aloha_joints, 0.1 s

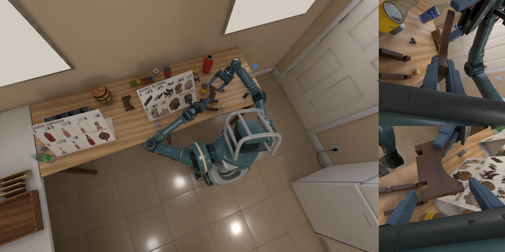R joints 66 28 -40 79 -69 98 -113, 486 -79 247, -28 76 -58, 39 65 66, 91. L joints 58 50 -63 131 -119 30 65, 415 -3 233, 38 -88 -27, -50 -44 75, 14. Torso joints 354. Base. Camera -27 389 1380, 25 -17 -95, -35 -93 7
[1.010, 0.880, -1.105, 2.278, -2.072, 0.519, 1.131, 0.12, 1.150, 0.497, -0.700, 1.379, -1.199, 1.710, -1.974, 0.83, 0.354, 0.000, 0.000, 0.000]

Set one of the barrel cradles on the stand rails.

[1.009, 0.907, -1.100, 2.294, -2.052, 0.509, 1.121, 0.00, 1.175, 0.508, -0.690, 1.345, -1.184, 1.743, -1.987, 0.83, 0.354, 0.000, 0.000, 0.000]
